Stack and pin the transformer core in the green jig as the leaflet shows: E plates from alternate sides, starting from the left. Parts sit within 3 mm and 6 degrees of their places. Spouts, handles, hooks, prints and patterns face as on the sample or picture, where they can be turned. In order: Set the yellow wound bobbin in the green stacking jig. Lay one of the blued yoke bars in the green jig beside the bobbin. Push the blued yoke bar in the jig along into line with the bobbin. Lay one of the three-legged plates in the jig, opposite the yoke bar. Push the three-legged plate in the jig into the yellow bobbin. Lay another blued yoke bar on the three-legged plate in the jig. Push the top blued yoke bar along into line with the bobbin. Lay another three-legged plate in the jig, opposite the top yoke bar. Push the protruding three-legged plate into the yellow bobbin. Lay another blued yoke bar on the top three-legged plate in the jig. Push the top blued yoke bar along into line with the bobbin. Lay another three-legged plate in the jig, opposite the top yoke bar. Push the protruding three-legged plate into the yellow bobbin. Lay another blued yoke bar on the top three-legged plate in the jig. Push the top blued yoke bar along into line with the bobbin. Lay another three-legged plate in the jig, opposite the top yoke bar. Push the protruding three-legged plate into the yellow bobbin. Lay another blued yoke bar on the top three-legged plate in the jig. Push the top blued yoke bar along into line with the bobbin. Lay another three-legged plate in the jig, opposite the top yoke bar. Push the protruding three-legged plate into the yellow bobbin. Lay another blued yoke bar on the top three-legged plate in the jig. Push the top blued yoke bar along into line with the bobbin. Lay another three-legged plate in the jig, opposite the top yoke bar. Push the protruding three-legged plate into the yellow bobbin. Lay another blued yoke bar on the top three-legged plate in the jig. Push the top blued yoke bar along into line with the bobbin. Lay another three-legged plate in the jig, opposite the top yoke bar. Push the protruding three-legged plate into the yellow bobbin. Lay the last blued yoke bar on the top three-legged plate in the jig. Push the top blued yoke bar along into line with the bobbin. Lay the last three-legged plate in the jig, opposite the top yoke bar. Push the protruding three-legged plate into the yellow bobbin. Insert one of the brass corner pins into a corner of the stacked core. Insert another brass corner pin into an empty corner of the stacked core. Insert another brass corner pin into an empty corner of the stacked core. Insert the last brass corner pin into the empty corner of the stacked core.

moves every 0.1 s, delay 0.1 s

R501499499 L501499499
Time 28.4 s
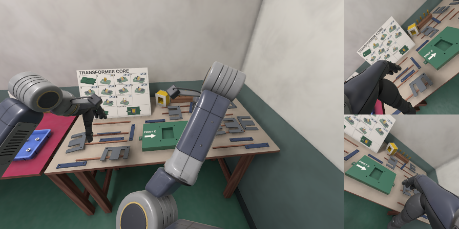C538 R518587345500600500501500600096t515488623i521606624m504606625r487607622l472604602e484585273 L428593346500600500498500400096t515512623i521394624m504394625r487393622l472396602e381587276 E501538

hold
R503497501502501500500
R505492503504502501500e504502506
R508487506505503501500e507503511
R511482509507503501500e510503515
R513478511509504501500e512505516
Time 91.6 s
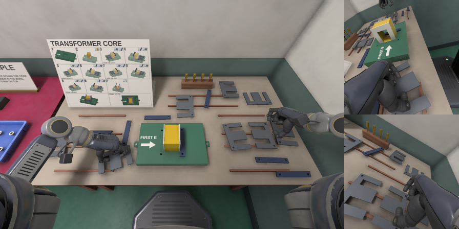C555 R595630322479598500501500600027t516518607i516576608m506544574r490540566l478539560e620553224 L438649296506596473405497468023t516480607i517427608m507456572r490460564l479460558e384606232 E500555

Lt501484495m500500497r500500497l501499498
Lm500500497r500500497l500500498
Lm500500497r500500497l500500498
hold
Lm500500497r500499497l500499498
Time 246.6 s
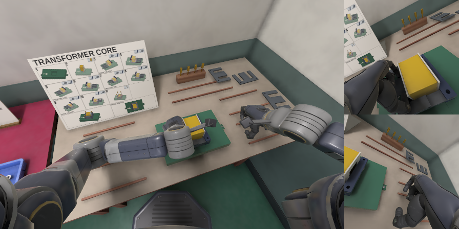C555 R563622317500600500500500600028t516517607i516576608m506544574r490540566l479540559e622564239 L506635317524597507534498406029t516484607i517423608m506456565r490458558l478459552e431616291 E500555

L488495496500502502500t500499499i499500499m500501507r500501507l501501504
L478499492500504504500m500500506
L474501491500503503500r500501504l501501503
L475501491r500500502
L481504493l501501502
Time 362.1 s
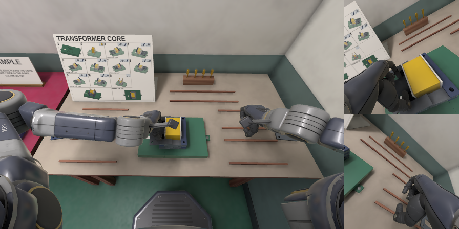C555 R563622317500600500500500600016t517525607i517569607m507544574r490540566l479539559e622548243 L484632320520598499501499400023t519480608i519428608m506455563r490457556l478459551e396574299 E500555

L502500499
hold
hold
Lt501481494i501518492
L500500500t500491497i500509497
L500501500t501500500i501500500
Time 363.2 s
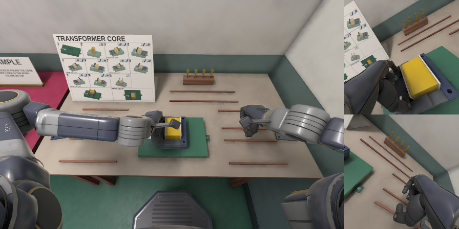C555 R563622317500600500500500600016t517525607i517569607m507544574r490540566l479539559e622548243 L485632320520598499502499400029t518484608i518424608m506455563r490458557l478459552e397574300 E500555

L497493499m500500506r500501506l500501503
L489496499501502499500m500500506r500501505l501502504
L479500499502503499500m500500505r500500504l501502503e474491479
L473501499r500500502l501501503e471488475
L474502498500501499500m500500502r500500502e474489474
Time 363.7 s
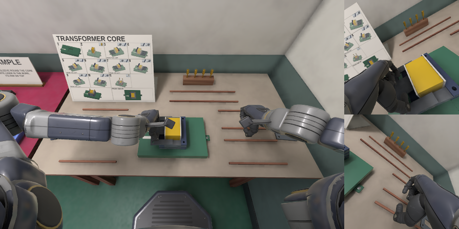C555 R563622317500600500500500600016t517525607i517569607m507544574r490540566l479539559e622548243 L478631320521598500499500400028t516483607i517423608m506456573r490459564l479462557e388570292 E500555

L480504499
L488506499l500500501
L495509499
L500510500
L505507499
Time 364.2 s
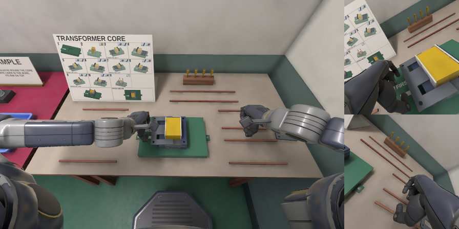C555 R563621317500600500500500600016t517525607i517569607m507544574r490540566l479539559e622548243 L471634320521598499498500400028t516483607i517423608m506456574r490459565l479461559e382571286 E500555

L510502499
L514499499
L516499499
L515499499
L513499499t500499500i499500500e514503513
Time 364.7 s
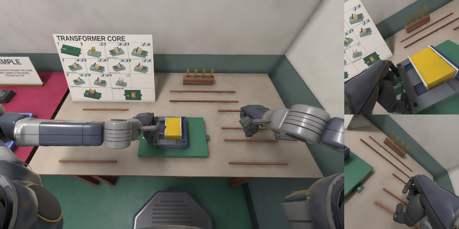C555 R563621317500600500500500600016t517525607i517569607m507544574r490540566l479539559e622548243 L478635320521598499498500400028t516483607i516423608m506456574r490459565l479461559e389575292 E500555

L510499499
L506499499
Li500501500
hold
L500500499
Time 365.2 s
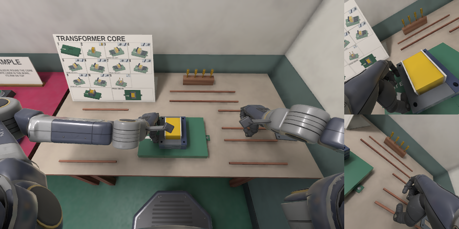C555 R563622317500600500500500600016t517525607i517569607m507544574r490540566l479539559e622548243 L482635320521598500498500400027t516482607i516424608m506456574r490459565l479461559e392576295 E500555

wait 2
Lt500501500
Le499509496
Le498526488
Lt501500500e498538481
L499499499501500500500e501541478
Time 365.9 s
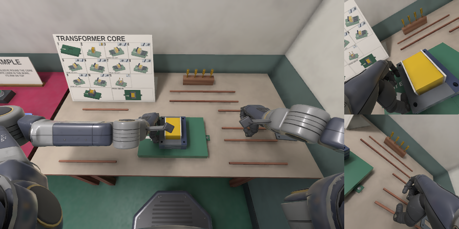C555 R563622317500600500500500600016t517525607i517569607m507544574r490540566l479539559e622548243 L482635320521598499498500400028t516483607i516424608m506456574r490459565l479461559e391585291 E500555

Le504541476
Le508540476
L500500500e511538475
Le514537474
Le517535474
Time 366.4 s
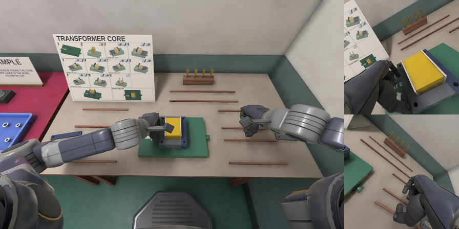C555 R563622317500600500500500600016t517525607i517569607m507544574r490540566l479539559e622548243 L482635320521598500498500400027t516483607i516424608m506456574r490459565l479461559e395607277 E500555

Le519533474
Le522531474
Le525529473
Le527527473
Le529524474
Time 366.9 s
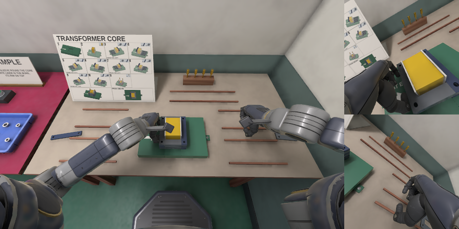C555 R563622317500600500500500600016t517525607i517569607m507544574r490540566l479539559e622548243 L482635320522598500498500400027t516483607i516424608m506456574r490459565l479461559e408623262 E500555

Le531521474
Le533518475
Le534515476
Le534512478
Le532509480
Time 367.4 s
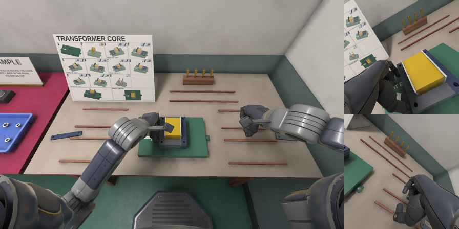C555 R563622318500600500500500600016t517525607i517569607m507544574r490540566l479539559e622548243 L481635320521598500498500400027t516483607i516424608m506456574r490459565l479461559e425632249 E500555

L499500499t500498500i500503500e528506483
L490499499t501495500i501505500e524504482
L478497499500499500500i501505500e524503479
L464497500500498500500i501504500e534501475
L454499500500497500500t500498500e536499478
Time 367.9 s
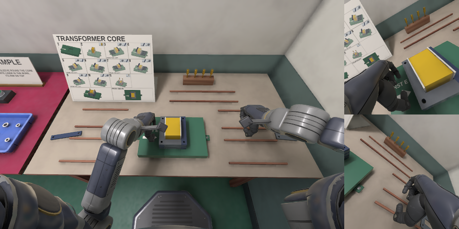C555 R563622318500600500500500600016t517525607i517569607m507544574r490540566l479539559e622548243 L473635320522598500500500400020t517478607i517430608m506456574r490459565l479461559e441635237 E500555

L447501500500497500500e526498488
L444501500500497501500t500499500e512499499
L443502500500497501500t500496499i500506498m500500499e500501506
L444503500500497500500t500499500i499500500m499500500e490502509
L444503500500497500500i500499500m499500500e482502510
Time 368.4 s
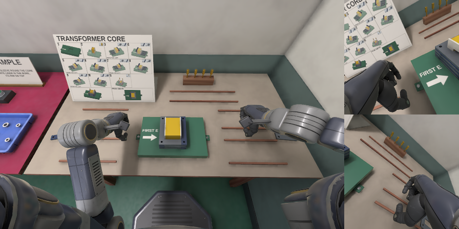C555 R563622318500600500500500600016t517525607i517569607m507544574r490540566l479539559e622548243 L443636321522598501506500400014t517475606i517434607m506456574r490459565l479461559e447634236 E500555

L444503500500497500500m500500501e477501510
L444503500500497500500e473499508
L444504500499497501500
L444505500499497501500
L445505500500497500500
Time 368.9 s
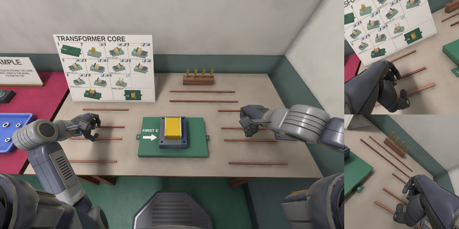C555 R563622318500600500500500600016t517525607i517569607m507544574r490540566l479539559e622548243 L413638321521598501511499401017t517476607i517431607m506456575r490459565l479461559e432634241 E500555

L445505500501496500500
L445506500500496500500
L449507500500497500500
L454507500500497501500
L463507500e480493500
